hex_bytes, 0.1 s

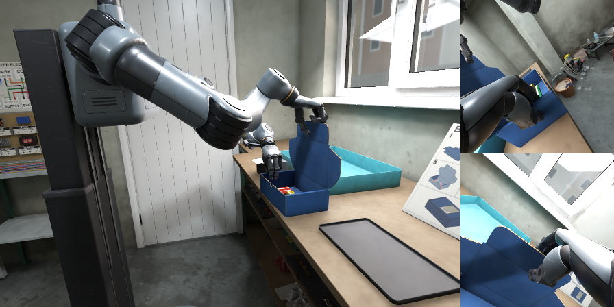R 276 136 853, 25 97 5, 94 -26 21, 25, tips 17 27 124, 26 69 124, 6 68 125, -13 40 66. L 147 333 952, 3 95 -30, -16 30 94, 4, tips 16 -37 123, 25 -59 124, 6 -57 124, -14 -43 57. Base. Camera 1192, -1 23 97, 100 6 0

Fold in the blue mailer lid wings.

7F9802804800800800D278008178008008008008007EB800800800800800800800800800800FFF800800800800800800800800800800800800800800800
